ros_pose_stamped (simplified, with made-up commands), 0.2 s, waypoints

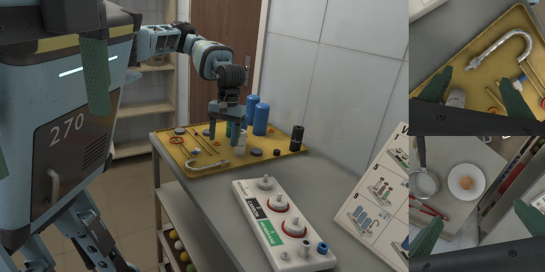R 320 -290 431, 0 0 -100, 0 100 0, 110. L 323 376 102, -1 -8 -100, -99 16 0, 73. Base. Camera 500 -466 536, -25 86 -44, 95 30 4
right_pose: {position: {x: 0.3198, y: -0.2904, z: 0.4312}, orientation: {x: 0.000, y: -1.000, z: -0.001, w: 0.000}}
right_gripper: {position: 0.1100}
left_pose: {position: {x: 0.3231, y: 0.3756, z: 0.1019}, orientation: {x: 0.646, y: -0.762, z: 0.028, w: 0.030}}
left_gripper: {position: 0.0732}
base: {forward: 0.0000, left: 0.0000, turn_left: 0.000}

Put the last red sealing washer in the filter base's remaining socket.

left_pose: {position: {x: 0.2778, y: 0.4040, z: 0.1013}, orientation: {x: 0.667, y: -0.743, z: 0.032, w: 0.034}}
base: {forward: -0.0001, left: 0.0000, turn_left: 0.000}
